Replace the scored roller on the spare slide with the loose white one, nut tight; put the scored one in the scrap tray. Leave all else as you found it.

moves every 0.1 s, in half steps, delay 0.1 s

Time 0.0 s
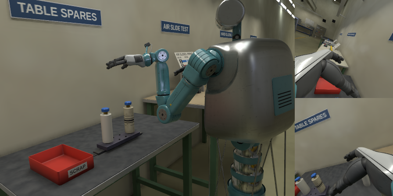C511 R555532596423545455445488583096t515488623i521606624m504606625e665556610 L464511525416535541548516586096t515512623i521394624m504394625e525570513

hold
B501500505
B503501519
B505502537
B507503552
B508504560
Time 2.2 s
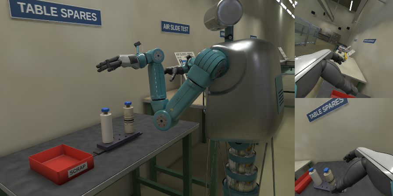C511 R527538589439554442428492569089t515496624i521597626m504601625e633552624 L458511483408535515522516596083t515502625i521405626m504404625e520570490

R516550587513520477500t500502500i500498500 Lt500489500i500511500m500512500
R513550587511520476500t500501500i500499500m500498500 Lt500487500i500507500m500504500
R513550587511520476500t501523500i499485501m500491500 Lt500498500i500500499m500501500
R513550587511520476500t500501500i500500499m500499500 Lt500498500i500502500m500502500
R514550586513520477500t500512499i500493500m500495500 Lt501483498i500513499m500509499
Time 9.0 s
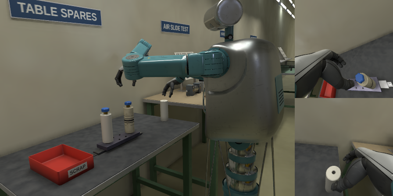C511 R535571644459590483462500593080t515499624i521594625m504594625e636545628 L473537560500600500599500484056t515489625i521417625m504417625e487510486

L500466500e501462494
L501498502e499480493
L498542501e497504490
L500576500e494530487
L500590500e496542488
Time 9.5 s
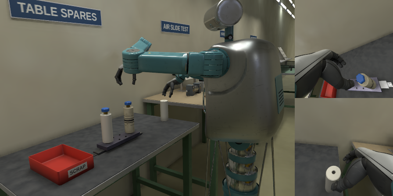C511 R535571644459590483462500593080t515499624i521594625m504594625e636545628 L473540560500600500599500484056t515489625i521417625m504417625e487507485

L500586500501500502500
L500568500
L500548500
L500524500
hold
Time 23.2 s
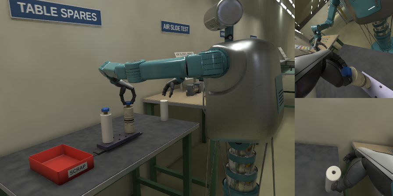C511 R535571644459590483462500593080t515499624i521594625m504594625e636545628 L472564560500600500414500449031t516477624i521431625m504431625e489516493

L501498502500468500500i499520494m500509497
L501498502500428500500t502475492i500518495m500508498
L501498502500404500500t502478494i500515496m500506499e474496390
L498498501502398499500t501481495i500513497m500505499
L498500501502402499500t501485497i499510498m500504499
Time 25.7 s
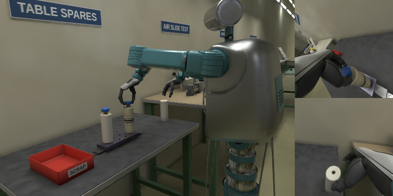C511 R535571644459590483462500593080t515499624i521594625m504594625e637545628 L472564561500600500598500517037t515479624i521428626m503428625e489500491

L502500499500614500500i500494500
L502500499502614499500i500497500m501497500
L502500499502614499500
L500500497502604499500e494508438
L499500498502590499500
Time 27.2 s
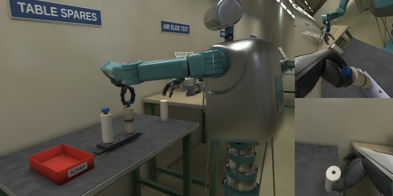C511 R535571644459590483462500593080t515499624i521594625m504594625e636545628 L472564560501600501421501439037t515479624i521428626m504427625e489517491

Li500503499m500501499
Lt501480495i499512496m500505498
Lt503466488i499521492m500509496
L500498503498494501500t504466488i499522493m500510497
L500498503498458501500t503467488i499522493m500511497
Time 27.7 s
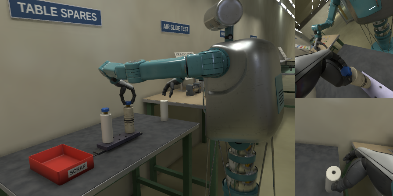C511 R535571644459590483462500593080t515499624i521594625m504594625e636545628 L472564559500600500415500447030t515476624i521432625m504430624e489516492

L500498503501420502500t503471490i499520494m500509498e470500398
L501498502503400500500t502473491i498518495m500507498
L501498502502398499500t501478493i498515496m501506498
L500498503500402500500t501483496i498512497m501504499
L498498501500410500500t501486497i499509498m501503500e497468451
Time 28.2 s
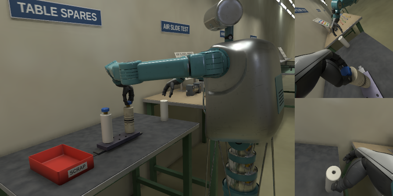C511 R535571644459590483462500593080t515499624i521594625m504594625e637545628 L473564560500600499473499404030t515476624i521432625m504431624e485514469

L498500501502416499500t501489498i500508499m500502500
L500500500502416499500t501490498i500507499
L500500500502414499500
L498500501500408500500t501491498i499506498m500502499
L498500501500398500500
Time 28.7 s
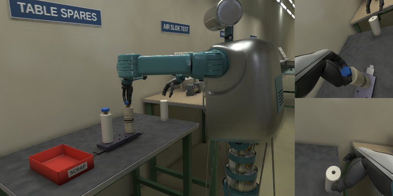C511 R535571644459590483462500593080t515499624i521594625m504594625e636545628 L473564560500600500548500412032t515477624i522431626m504430625e484509467

L498500501500388500500i499507498
L498500501500384500500t502487497i499509498m500504499
L498500501500384500500t502482496i499513497m501506499
L499500498499384498500t502480495i499514497e526502604
L499500498499384498500t503479494i499514496m501507498e534498601
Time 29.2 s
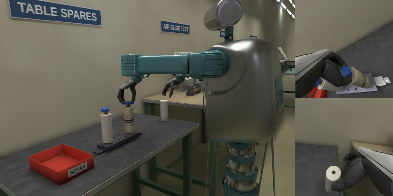C511 R535571644459590483462500593080t515499624i521594625m504594625e636545628 L472564561500600501600500494031t515477624i522432625m504430625e488510488

L502500499497384500500t503480495m500506498e544480603
L502500499497396500500t502487497i499509498m500504499e548468592
L502500499500436500500t500496500i500502500m500501500
L503498500500488500500t499501500i500499500m500499500e510480513
L503500500500548500500t500501500i500499500m500499500e485468468
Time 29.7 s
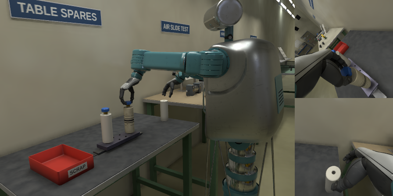C511 R535571644459590483462500593080t515499624i521594625m504594625e636545628 L472563560499600500574500568032t515478625i522431626m504430625e496504505

L503500500500592500500t500502500i500499500m500498500
L503500500499612498500t500502500i500498500m500498500
L502500499499616498500t500506500i500493500m500494500
L502500499502614499500t500505500i499493499e469496397
L502500499502614499500t500503500i499495500
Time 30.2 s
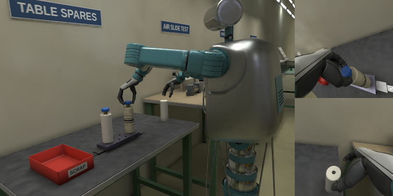C511 R535571644459590483462500593080t515499624i521594625m504594625e637545628 L472564560500600500599500488042t515482625i522425626m504425625e487500483

L502500499500614500500i499499500e485504410
L500500500500612500500
L499498498502600499500
L497498500502586499500
L497500500502578499500
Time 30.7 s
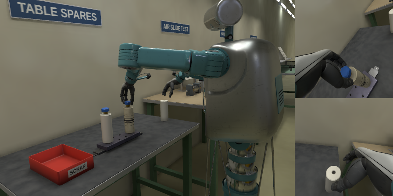C511 R535571644459590483462500593080t515499624i521594625m504594625e637545628 L473564560499600499546500411046t515484625i521423626m504423625e485502466

L497500500502576499500
L497500500500576500500
L497500500500580500500e498558527
L500500500500592500500e501566550
L499502498500600500500t500497500i500503500m500503500
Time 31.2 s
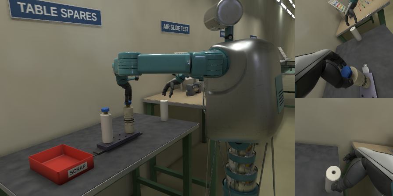C511 R536571644459590483462500593080t515499624i521594625m504594625e636545628 L473563560500600500477500403046t515484625i521423626m504423625e485514471

L500500500500604500500t500494500i500506500m500505500
L500500500500604500500m500505500
L502500499500572500500t500495500i500506500m500505500
L503500500498530501500t500495500m500505500
Lt500492498i500505498m500502499
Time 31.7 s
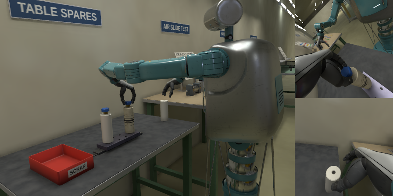C511 R535571644459590483462500593080t515499624i521594625m504594625e636545628 L473564560501600501415502447035t515479625i521430626m504429625e489516492

Lt501480495i500512497m500504498
L498500501t503471491i500517495m500507497
Lt503473491
Lt502472492i499518495m500509498
L501498502500486500500t502475493i499517495m500508498
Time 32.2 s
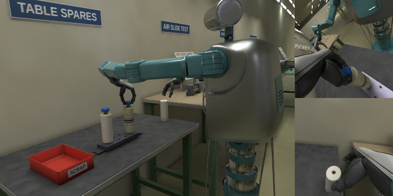C511 R535571644459590483462500593080t515499624i521594625m504594625e636545628 L472564560500600500415500448030t516476624i522431625m504431624e489516493

L501498502500446500500t502477493i499515495m501507498e477498429
L500498503500412500500t501480495i499512497m501505499
L500498500500398500500t501484496i498509498m500503499
L500498500501398502500t501488497i499507498m500502499
L500500500501406502500t501489498i499507499e495470433
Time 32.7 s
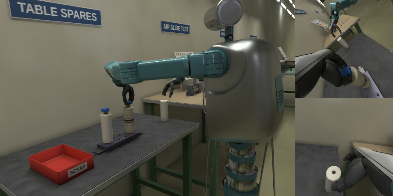C511 R536571644459590483462500593080t515499624i521594625m504594625e637545628 L473564560499600499470499405031t515477624i521431625m504431625e485515470

L498500501502412499500t501490498
L500500500502416499500t501486497i499509498m500504499
L501500502502416499500t501485496i499510497
L500500500500412497500t502485497
L498500501499406498500
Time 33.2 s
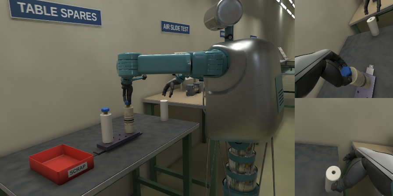C511 R535571644459590483462500593080t515499624i521594625m504594625e637545628 L473564560500600500545500411031t514477624i521431625m504430625e485508466

L498500501500396500500t503484496i499512497m500506498
L498498501500386500500t503483496
L498500501500382500500
L498500501498382501500m501505499e521504603
L499498498497384500500
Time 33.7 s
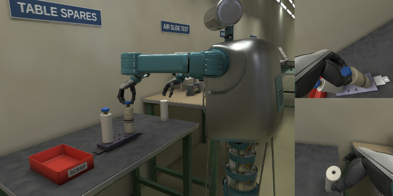C511 R535571644459590483462500593080t515499624i521594625m504594625e636545628 L472563561500600501599500490031t515477624i521431625m504431625e487508485

L499500498497384500500e537496601
L502500499499384498500e546476604
L502498499497404500500t501491498i500506499m500503499e545476582
L502498499497448500500t500499500i500501500m500501500
L503498500500506500500t500501500i500499500m500499500e501482502
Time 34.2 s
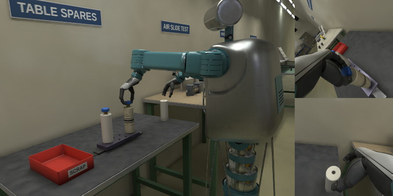C511 R535571644459590483462500593080t515499624i521594625m504594625e636545628 L472563560500600500574500568032t515477624i521430625m504430625e496505506

L501500502500564500500t500502500i500499500m500498500e480464455
L503500500500600500500t500502500i500498500m500498500
L502500499499612498500t500503500i500498500m500498500
L502500499499614498500t500505500i500494500m500495500
L502500499500614500500
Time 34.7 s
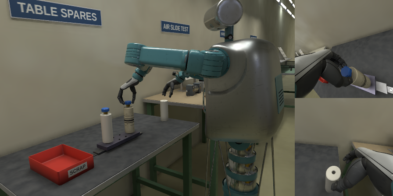C511 R535571644459590483462500593080t515499624i521594625m504594625e637545628 L472563561500600500600500492040t515481625i521427626m504426625e488499487

L502500499502614499500e479502399
L502500499502614499500
L500498497502608499500m500499500
L499500498502594499500
L497500500502584499500
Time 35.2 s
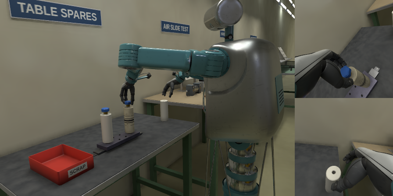C511 R535571644459590483462500593080t515499624i521594625m504594625e637545628 L473563560500600500549500413046t515484624i521423626m504423625e485502467

L497500500500578500500
L496498501500578500500
L497500500500578500500e497546515
L498500501500586500500e501566533
L499502498500596500500
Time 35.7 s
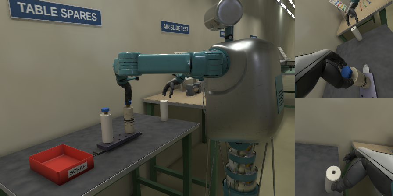C511 R535571644459590483462500593080t515499624i521594625m504594625e636545628 L473563560500600499478499402046t515484624i521423626m504423625e485512469

L500502497500604500500t500495500i500506500m500505500
L500502500500606500500
L501500502500594500500t500495500i500506500m500505500
L501500502500554500500t500495500i500505500m500505500
L500498500498518501500t500499500m500504500
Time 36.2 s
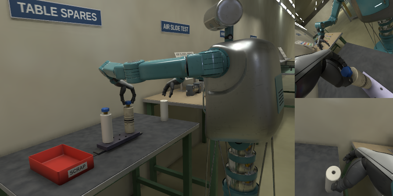C511 R535571644459590483462500593080t515499624i521594625m504594625e636545628 L473563560501600501415502447036t516480625i521430626m504428625e489516492

L499498498t500493499i500505499m500501500
Lt501481495i499511496m500503498
Lt502472491i499517494m500506497
L498500501500470503500t501475492i499515495
L500498503500428503500t502473492i499518495m500508498e473500404
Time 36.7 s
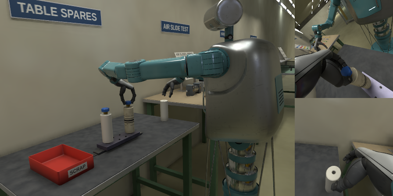C511 R535571644459590483462500593080t515499624i521594625m504594625e636545628 L473564560500600500419500442030t516476624i521431625m504431624e488516490

L501498502500404500500
L500498500502398499500t501475492
L498498501500400500500t501478494i499515496m501506499e492476417
L498498501503408500500t501481495i499513497m501505499
L498500501503414500500t501484496i499511497m501504499
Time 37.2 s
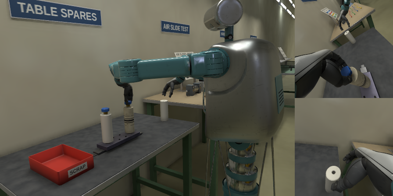C511 R536571644459590483462500593080t515499624i521594625m504594625e637545628 L473563560500600499492499400031t515477624i522432625m504431625e485512467

L500500500502416499500t501487497i499509498m500503499
L500500500499416498500t501488498
L500500500500414500500t501489498
L500500500500406500500t501487498
L498500501500394500500
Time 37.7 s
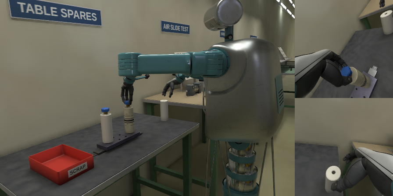C511 R535571644459590483462500593080t515499624i521594625m504594625e637545628 L473563560500600500564500424031t515477624i521431625m504430625e485508468

L498500501500386500500
L498500501500384500500t502489497i499509498e515498596
L499500498500384500500i499508498m500503499
L499500498499382498500t502490497e531504603
L502502499499384498500t502488497i500509498e541488606
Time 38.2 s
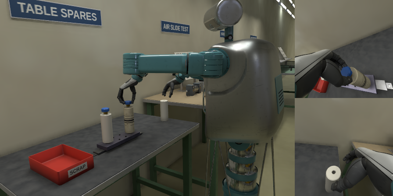C511 R535571644459590483462500593080t515499624i521594625m504594625e636545628 L472563560500600501598500517032t516478624i521431625m504431625e489509491

L502500499497386500500t501485497i500510498m500503499e548476599
L503500500497418500500t501494499i500504499m500501500e540482573
Lt500501500i499500500m500499500
L503498500500526500500t500502500i499499500m500499500e494474482
L503500500500578500500t500503500i499499500m500499500
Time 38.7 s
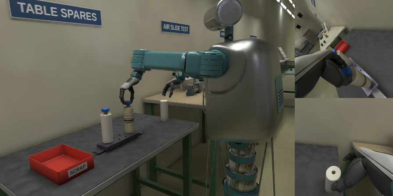C511 R535571644459590483462500593080t515499624i521594625m504594625e636545628 L472563560500600500579500562034t516479624i521429626m504429625e495504504

L503500500502608499500t500503500i500498500m500498500
L503502500502616499500t500504500i500497500m500496500
L502500499500614500500t500504500i500494499m500494500e468490398
L502500499500614500500
L502498499502614499500i500497500e481504402
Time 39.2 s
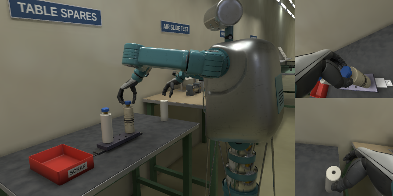C511 R536571644459590483462500593080t515499624i521594625m504594625e637545628 L473563560500600499594500466045t515483624i521424625m504423625e487500480

L500500500502614499500
L499498498502604499500
L499500498502590499500e498506458
L497500500502582499500
L496498501500578500500
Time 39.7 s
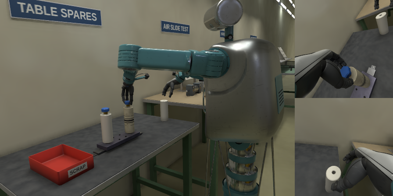C511 R536571644459590483462500593080t515499624i521594625m504594625e637545628 L473563560500600499532500405046t515484624i521423625m504422625e485502466

L497500500500578500500
L497500500500580500500e498560517
L500500500502590499500e500572541
L499502498500600500500t500498500i500501500m500501500
L500500500501604502500t500494500i500505500m500505500
